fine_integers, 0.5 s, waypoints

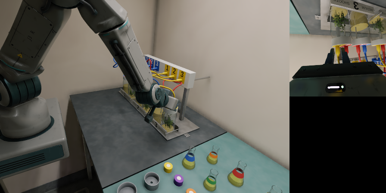R 608 -145 163, 80 30 -51, -35 94 0, 21. Base. Camera 166 -609 495, 48 76 -43, 86 -51 6
60825,-14522,16274,-3806,20845,2127,2116,0,0,0

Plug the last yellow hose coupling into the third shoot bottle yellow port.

43824,-17866,25524,-3801,20845,2126,2116,1,0,1
